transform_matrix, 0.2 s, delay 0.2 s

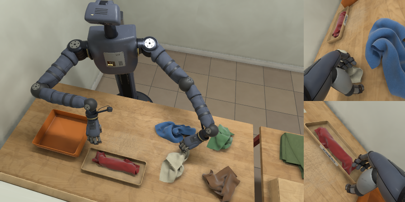R 557 -99 143, 0 0 -100, 100 0 0, 51, tips 15 14 125, 21 79 126, 4 79 125, -13 80 122, -28 82 109. L 602 434 46, 0 0 -100, -20 98 0, 58, tips 15 -10 124, 21 -83 125, 4 -83 125, -13 -84 121, -27 -85 109. Base. Camera 1003 202 1219, -53 2 -85, 5 100 -1
right matrix: 0.001 1.000 0.002 0.557 1.000 -0.001 -0.001 -0.099 -0.001 0.002 -1.000 0.143; gripper: 0.051; thumb: 0.015 0.014 0.125; index: 0.021 0.079 0.126; middle: 0.004 0.079 0.125; ring: -0.013 0.080 0.122; little: -0.028 0.082 0.109
left matrix: -0.980 -0.197 0.001 0.602 -0.197 0.980 -0.002 0.434 0.000 -0.002 -1.000 0.046; gripper: 0.058; thumb: 0.015 -0.010 0.124; index: 0.021 -0.083 0.125; middle: 0.004 -0.083 0.125; ring: -0.013 -0.084 0.121; little: -0.027 -0.085 0.109
base: 0.000 0.000 0.000

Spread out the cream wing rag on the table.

right gripper: 0.050; index: 0.021 0.080 0.126; little: -0.028 0.081 0.110
left matrix: -0.982 -0.189 0.000 0.602 -0.189 0.982 -0.002 0.434 0.000 -0.002 -1.000 0.018; gripper: 0.059; index: 0.021 -0.084 0.125; middle: 0.004 -0.083 0.126; little: -0.027 -0.086 0.109
